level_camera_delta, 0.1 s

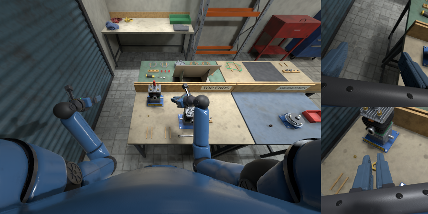R 91 572 447, -50 64 58, 76 1 65, 12. L -438 529 419, -12 62 78, 99 0 16, 94. Base. Head 0 56. Camera 852, 0 83 56, 100 0 0

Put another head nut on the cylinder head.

R500500500500500500496 L500500500 B481460500 E500500
